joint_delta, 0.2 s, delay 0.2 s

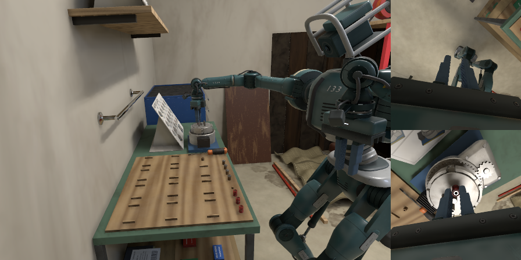R joints 101 66 -105 58 -83 89 -160, 486 -568 146, -1 0 -100, -48 -88 0, 15. L joints 97 86 -68 126 109 -113 61, 298 361 266, -1 0 -100, 30 -95 -1, 21. Torso joints 325. Base. Camera 703 823 536, -13 -94 -30, -99 16 -5

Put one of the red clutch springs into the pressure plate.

R500500500500500500500515 B500500500
